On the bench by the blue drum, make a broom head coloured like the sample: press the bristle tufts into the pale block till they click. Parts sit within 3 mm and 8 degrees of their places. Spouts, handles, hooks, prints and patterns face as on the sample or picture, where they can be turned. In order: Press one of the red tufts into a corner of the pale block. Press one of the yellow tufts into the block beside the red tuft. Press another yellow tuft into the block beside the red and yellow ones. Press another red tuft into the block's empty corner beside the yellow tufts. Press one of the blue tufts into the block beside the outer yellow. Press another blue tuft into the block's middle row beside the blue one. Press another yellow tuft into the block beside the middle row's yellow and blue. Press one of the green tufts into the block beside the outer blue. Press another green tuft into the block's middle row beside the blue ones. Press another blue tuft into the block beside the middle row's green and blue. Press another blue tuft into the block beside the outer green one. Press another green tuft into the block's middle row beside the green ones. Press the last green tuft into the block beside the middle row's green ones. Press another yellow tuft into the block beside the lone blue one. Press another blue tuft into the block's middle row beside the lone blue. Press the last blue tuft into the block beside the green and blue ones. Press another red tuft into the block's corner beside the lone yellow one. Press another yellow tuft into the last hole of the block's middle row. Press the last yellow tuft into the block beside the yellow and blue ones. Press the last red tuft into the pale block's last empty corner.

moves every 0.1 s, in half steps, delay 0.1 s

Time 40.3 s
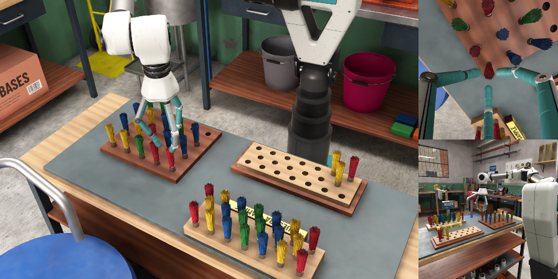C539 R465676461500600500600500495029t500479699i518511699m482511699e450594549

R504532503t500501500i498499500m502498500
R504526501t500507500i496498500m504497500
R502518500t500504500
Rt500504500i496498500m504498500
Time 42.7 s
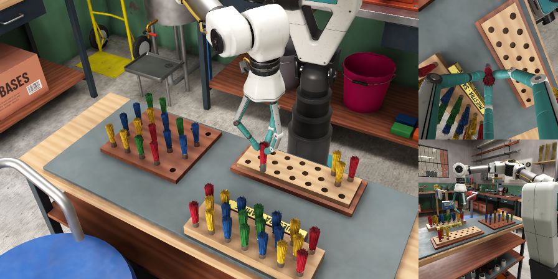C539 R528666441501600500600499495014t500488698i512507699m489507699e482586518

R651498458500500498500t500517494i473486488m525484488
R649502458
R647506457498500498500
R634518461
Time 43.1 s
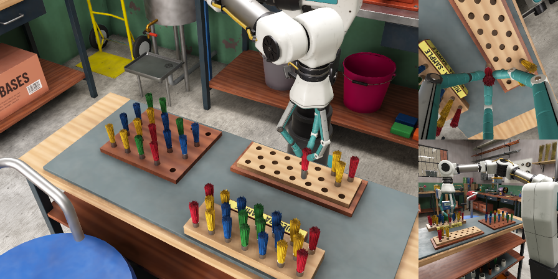C539 R551666434502600501600498495014t500487698i512508699m489506699e499588507

R614528469
R580536479
R549538487
R526526493
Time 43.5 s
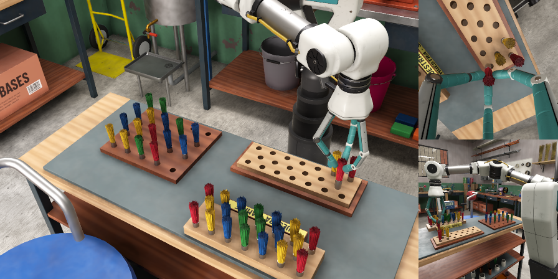C539 R565671430502600500600498495014t500487698i512508699m489506699e510592503

hold
hold
hold
R502500502
hold
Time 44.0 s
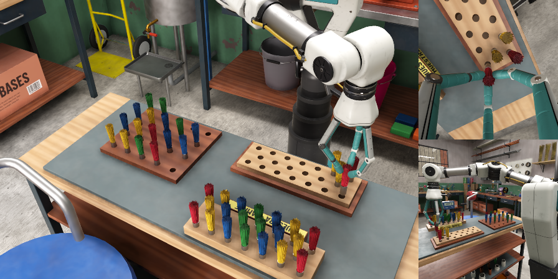C539 R567673429503600500600497495014t500487698i512508699m489506699e512594501

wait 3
R500498502
hold
hold
R502498502
hold
Rm526486488
hold
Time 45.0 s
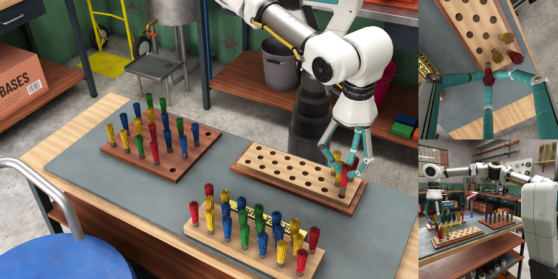C539 R567673429503600500600497495014t500487698i512508699m489506699e512594502

R502500502
R502506502
R502512502
R502516500
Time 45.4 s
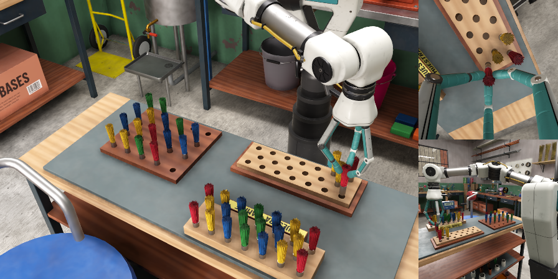C539 R567674429503600500600497495014t500488698i512508699m489507699e512594501

R502520500
R504526501
R504528503
R504528503
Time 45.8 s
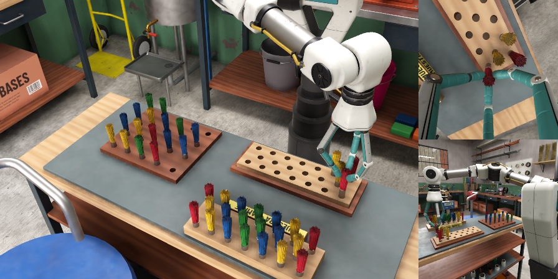C539 R567678429503600500600497495014t500488698i512508699m489507699e511596501

R502526502
R502526502
R502526502
R502526500
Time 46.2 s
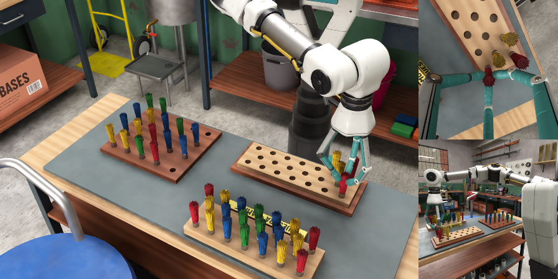C539 R567680429503600499600497495013t500488698i512507698m489507699e511597501

Rt500517493i476485488
hold
hold
hold
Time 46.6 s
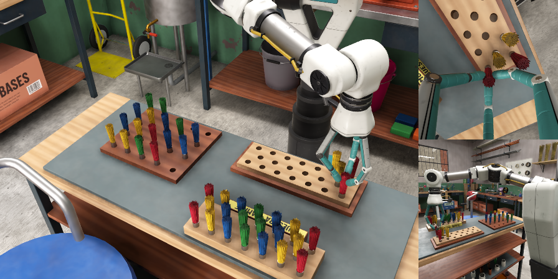C539 R567680429503600499600497495013t500488697i512507697m489507698e511598500

hold
R502512502t500509497i487492495m513492495e502500500
R502502502t500500501i500500501m500500501
R502500502t500499500i501500500m499500500
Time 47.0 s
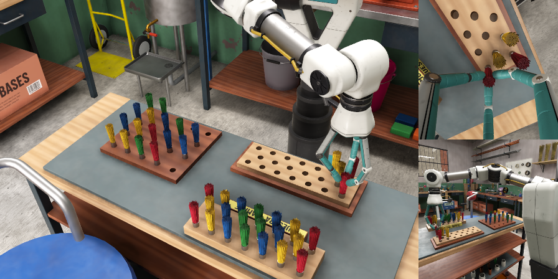C539 R567680429503600499600497495015t500487697i512508698m488507698e512597501

R502498502t500498500i501501500m499500500
R502494502t500498499i501501499m499501499
R502486502
R502474502
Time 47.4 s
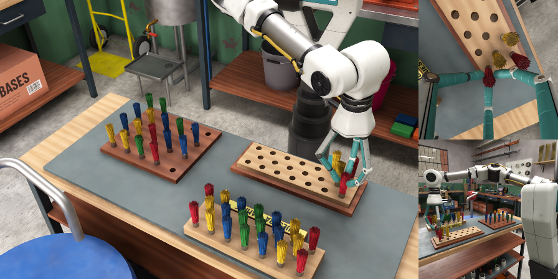C539 R567680429503600500600497495019t500485697i514509697m486508698e512597501

R501462504500500502500t500501500
R490446510
R473438521i500499500
R443448540
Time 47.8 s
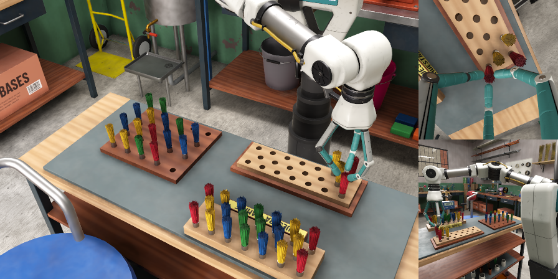C539 R566674430502600499600498495020t500486696i515509697m486509698e512594502

R413466558t500497502i502500501m497501501
R392484571t500495502i503501501m496502501
R381492579t500495502i503502502
R380496580t500496501m498501501
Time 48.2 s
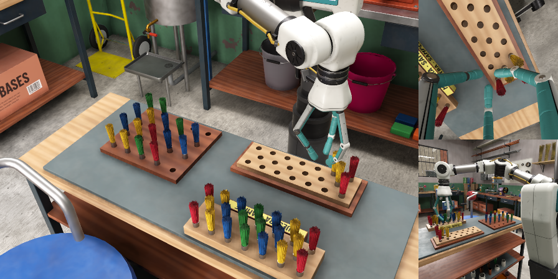C539 R550669440502600499600498495026t500481698i517510698m483510699e494586511

R380498580502500502500
R380498580
R380498580e400488582
R383498579
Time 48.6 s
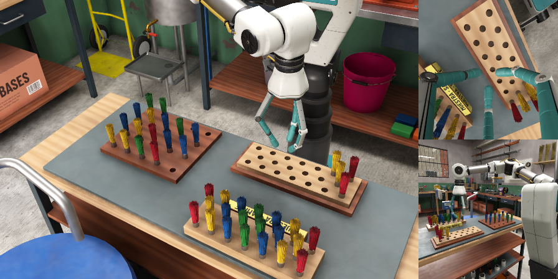C539 R533669451501600499600498495029t500479699i518511699m482511700e480584520

R383498579
R382500581
R381500579
R381498579
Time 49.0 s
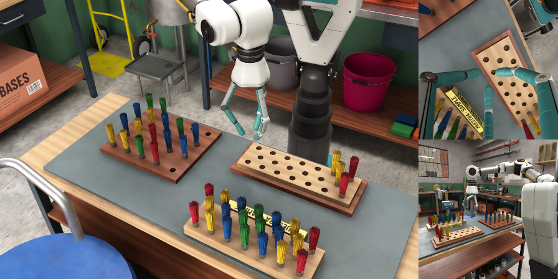C539 R514669463501600499600499495029t500479699i518511699m482511700e465583535

R382496581
R382498581502500502500e435516605
R385502579e443516605
R394510571
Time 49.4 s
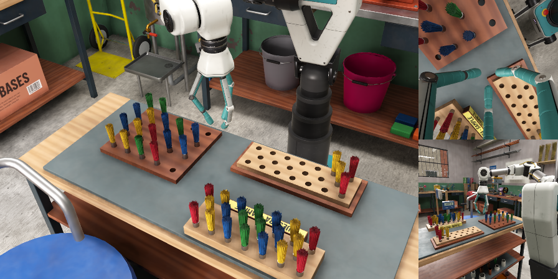C539 R495669475501600499600499495029t500479699i518511699m482511700e453585551

R411518560
R441528539502500502500
R469532522
R490524510
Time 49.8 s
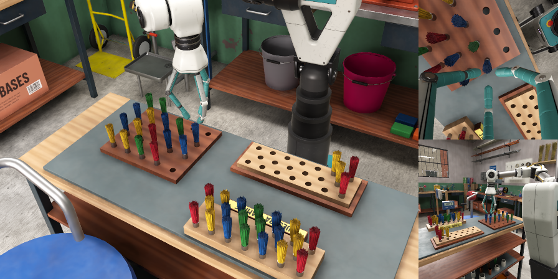C539 R481672484501600500600499495029t500479699i518511699m482511700e446589565

hold
R502504502
hold
hold
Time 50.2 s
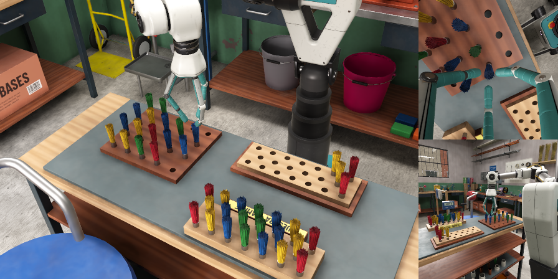C539 R480675485500600500600500495029t500479699i518511699m482511700e445590566

hold
hold
hold
hold
R504496499
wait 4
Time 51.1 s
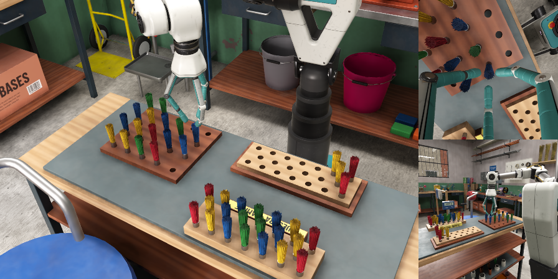C539 R481675485500600500600500495029t500479699i518511699m482511700e445590566

R504510503
R504522503
R504532503
R504532503t500501500i498499500m502498500
R504526501t500507500i496498500m504497500
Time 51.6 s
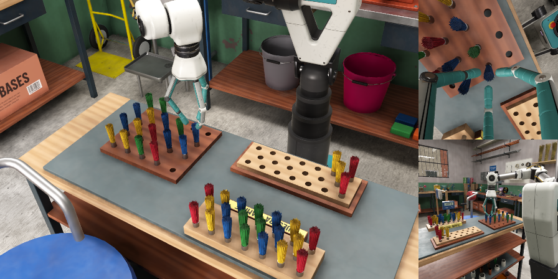C539 R481678485500600500600500495029t500479699i518511699m482511700e445592565

R504520501t500504501i496498500m504497500
Rt500504500i496497500m504498500
Rt500504500i496497500m504498500
R502498500t500504499i496497499m505498499
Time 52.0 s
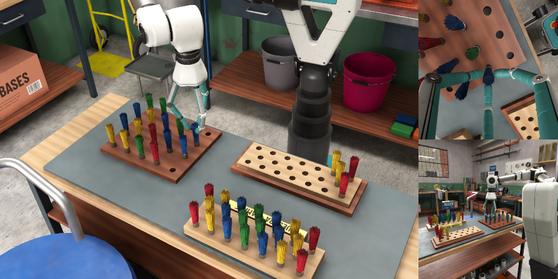C539 R481682485500600500600500495019t500484699i514508699m486508700e444593565

R502494500t500512496i486492494m515492494
R502484500t500519492i476486488m524486488
R504468501t500521492i474485487m526484487
R506442501
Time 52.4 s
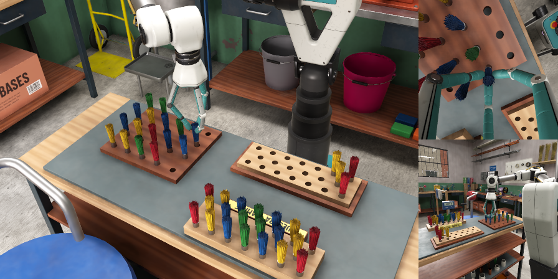C539 R481681485500600500600500495014t500487699i512507699m488507699e444593565

R513424496t500519493
R542420484e522462482
R575430472e533458458
R606452460e542462433
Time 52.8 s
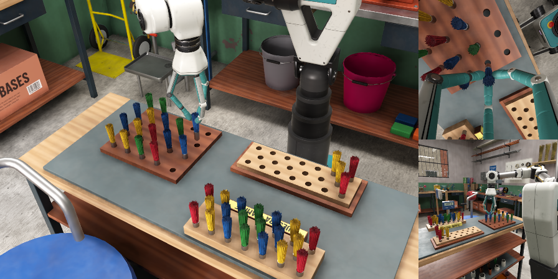C539 R483670484500600500600500495014t500488698i512507699m488507699e447587563

R621472452500500498500e548470420
R630488450
R630496450
R630498448
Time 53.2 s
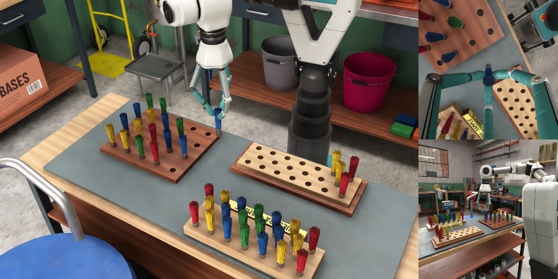C539 R502666476500600500600500495014t500488698i512507699m488507699e456582549

R632498448
R632498450498500498500
R632498448
R632498450e581494418
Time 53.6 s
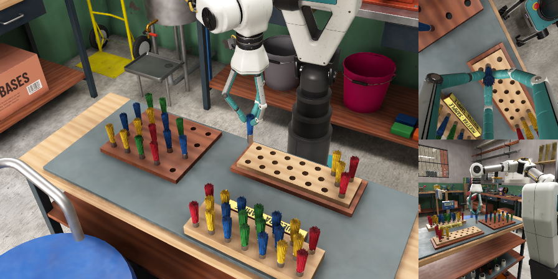C539 R522666468501600500600499495014t500488698i512507699m488507699e467580535

R632498450e587494421
R630502450498500498500e590498424
R628508450m526485487
R615520455
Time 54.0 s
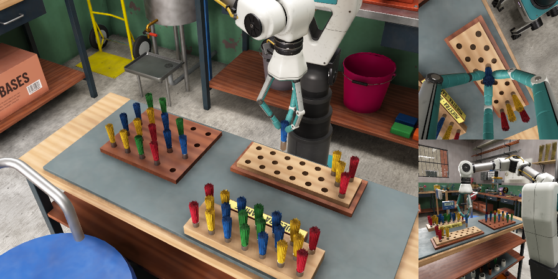C539 R539666461501600500600499495014t500488698i512507698m488507699e478579525

R597532464
R568536475
R543536486
hold
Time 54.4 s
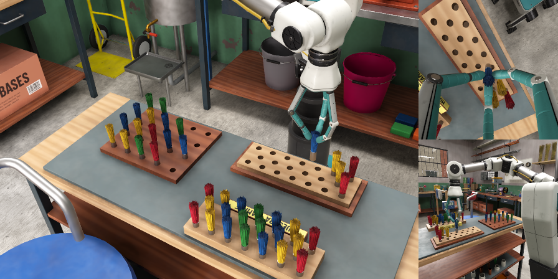C539 R556671454502600500600498495014t500488698i512507699m489507699e491582514

R511512498
hold
hold
hold
